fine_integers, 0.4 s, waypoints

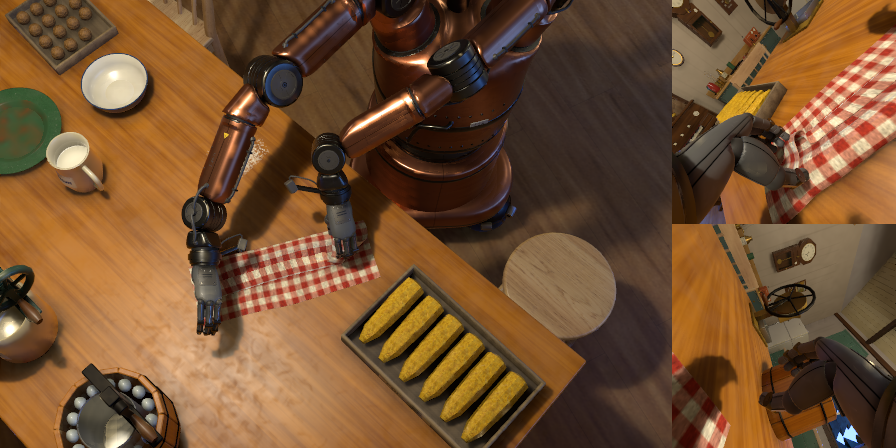R 685 -559 875, 60 -21 -77, 80 25 55, 44, tips 12 11 104, 17 68 105, 3 68 105, -10 68 102. L 511 -297 839, 9 -7 -99, -95 -31 -6, 44, tips 12 -11 105, 17 -68 105, 3 -68 105, -11 -68 102. Camera 1134 -296 2418, -39 0 -92, 3 100 -1
68506,-55882,87489,15780,19129,3067,4405,1235,1104,10446,1748,6780,10518,327,6759,10526,-1039,6808,10240,51107,-29732,83883,25368,-18373,1824,4419,1243,-1100,10454,1731,-6777,10529,340,-6781,10542,-1058,-6818,10219

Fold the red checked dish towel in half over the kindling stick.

68503,-55886,87495,15780,19128,3066,4428,1237,1065,10470,1752,6746,10543,323,6764,10522,-1039,6755,10225,52279,-30923,84418,24997,-18062,2822,4436,1288,-1055,10405,1727,-6783,10526,369,-6719,10558,-1053,-6819,10223
